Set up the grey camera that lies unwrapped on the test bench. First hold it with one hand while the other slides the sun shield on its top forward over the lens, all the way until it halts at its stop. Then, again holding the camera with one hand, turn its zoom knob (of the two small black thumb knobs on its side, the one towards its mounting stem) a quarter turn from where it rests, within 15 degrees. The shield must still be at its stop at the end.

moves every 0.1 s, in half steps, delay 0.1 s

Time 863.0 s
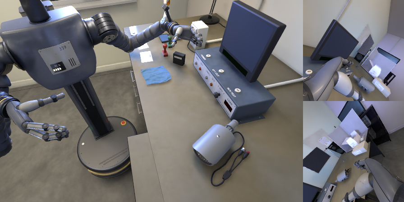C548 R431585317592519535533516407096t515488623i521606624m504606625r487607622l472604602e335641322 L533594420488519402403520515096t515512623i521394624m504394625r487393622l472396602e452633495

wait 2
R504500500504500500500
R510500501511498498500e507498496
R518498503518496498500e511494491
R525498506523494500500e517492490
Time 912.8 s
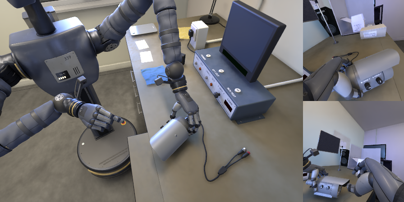C548 R465612328585552492537431438018t515524624i515570625m507544574r490540566l478539559e353610296 L521638337480591463432514572077t515497625i521405625m504405626r487410622l473408608e502538422

L528500497474500474500e533540520
L530502496474500476500e540554527
L532504494474498476500e540560527
L536504494473498475500
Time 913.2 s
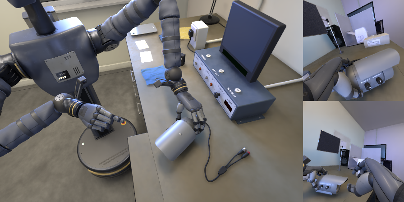C548 R465612328585552492537430438018t515524624i515570625m507544574r490540566l478539559e353610296 L527638336496584447437539567077t516497625i521405625m504405626r487410622l473408608e509545426

L540506492476500477500
L547504488482500483500
L554502485489500490500
L562500486
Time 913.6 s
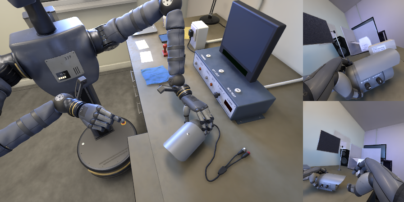C548 R465612328585552492537430438018t515524624i515570625m507544574r490540566l478539559e353610296 L536639334509574434445559559077t516498625i521406625m504405626r487410622l473408608e515557429

L562500486497500499500
L555498487t501463495i499522500m500512499
L542498488500500500500
L530498491
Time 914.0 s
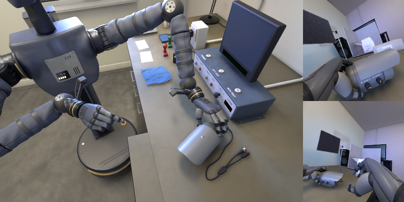C548 R465612328585552492537430438018t515524624i515570625m507544574r490540566l478539559e353610296 L549639330510572432447562558077t515498625i521406625m504405626r487410622l473408608e517562428

L517498497
L507498500
hold
L500498500
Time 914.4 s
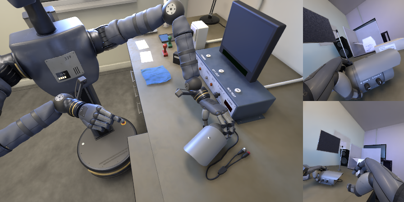C548 R465612328585552492537430438018t515524624i515570625m507544574r490540566l478539559e353610296 L553639329510572432447562558077t514498624i521406625m504405625r487410622l473408608e518564428

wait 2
Lt504463495
R500500500
hold
R500498500
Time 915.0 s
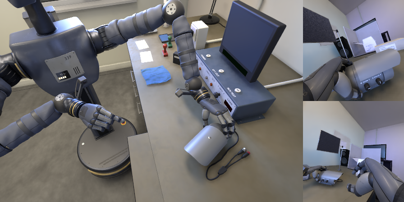C548 R465612328585552492537430438018t515524624i515570625m507544574r490540566l478539559e353610296 L553639329510572432447562558077t514498624i521406625m504405625r487410622l473408608e518564428

R500498500
hold
Rt500495500i500505500 L499500498t503472498i500517501m500509500
Rt500487500i500513500 Lt501490500i500506500m500503500
Rt500480500i500520500 Lt500501500i500499500m500499500r500499500l500499500
Rt500476500i500524500 Lt500502500i500498500m500498500r500497500l500498499
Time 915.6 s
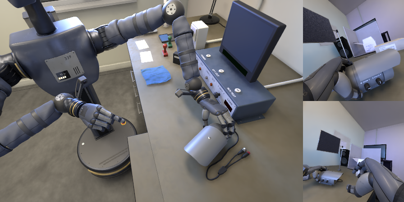C548 R465612328585552492537430438026t515519625i515575625m506544574r490540566l478539559e353610296 L553639329510572432447562558078t514498624i521405625m504405626r487410622l473408608e518564427

Rt500479499i500519499 Lt500502500i500497500m500497500r500496500l500497499
Rt500484498i500514498 Lt500503500i500496500m500496500r500495500l500495498
Lt501512499i500493500m500491500r500487500l500491496
Lr500488500l499489495
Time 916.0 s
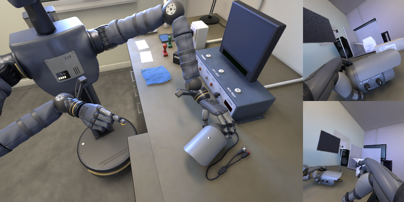C548 R465612328585552492537430438067t515491624i515602625m506544574r490540566l478539559e353610296 L553639329510572432447562558085t514502624i521402625m504401626r487406622l473405607e518564427

Lt501507499i500495499r500491500
Ll499496498
hold
Lt500499500
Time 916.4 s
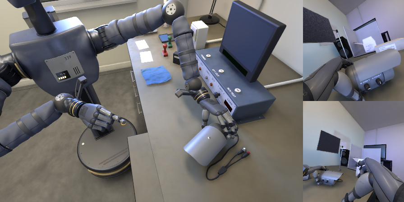C548 R465612328585552492537430438072t515488623i515606624m506544574r490540566l478539559e353610296 L553639329510572432447562558096t515513623i521394624m504394626r487393622l472396602e518564427

hold
hold
L499498503
L499496503
L499494506
